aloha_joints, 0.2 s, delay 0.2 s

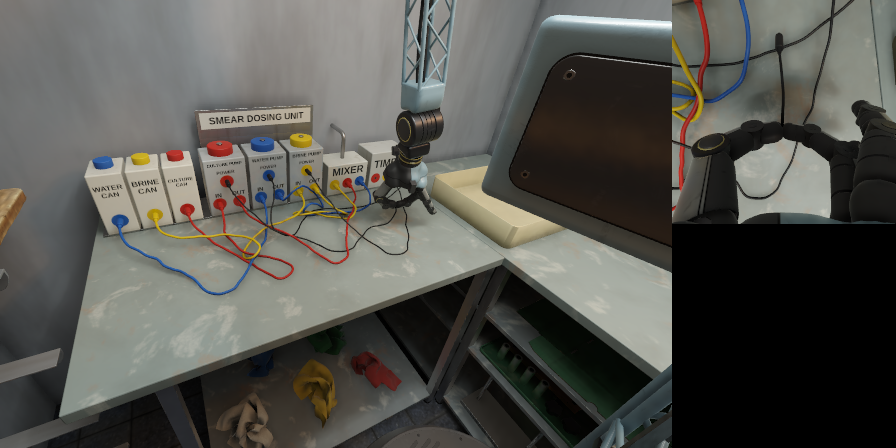R joints 21 69 -9 112 -5 -17 104, 574 -309 858, 21 -21 -96, -54 -84 7, 0, tips 0 -13 158, 30 97 175, 0 7 161, -30 106 171. Torso joints 801. Camera 119 391 1332, 59 -58 -56, -67 -74 7
[0.361, 1.206, -0.150, 1.950, -0.080, -0.289, 1.823, 0.00, 0.000, -0.013, 0.158, 0.030, 0.097, 0.175, 0.000, 0.007, 0.161, -0.030, 0.106, 0.171, 0.801]

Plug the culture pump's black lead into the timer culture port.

[0.183, 1.238, -0.224, 2.068, 0.137, -0.430, 1.912, 0.00, 0.000, -0.008, 0.155, 0.030, 0.095, 0.176, 0.000, -0.002, 0.155, -0.030, 0.108, 0.170, 0.801]
